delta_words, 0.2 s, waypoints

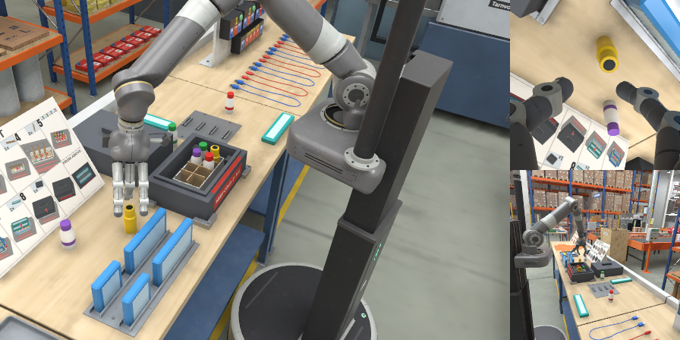R -248 814 930, -10 99 -7, 30 -3 -95, 48, tips 0 -37 176, 30 125 157, 0 35 178, -30 124 157. Base. Camera 965, 7 61 79, 99 -12 0

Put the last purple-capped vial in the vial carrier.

R left 120 down 20 near 90 tipnear 1 cw 2 tipleft 3 close 1t500500500i500499500m500500500r500499501 B500500501
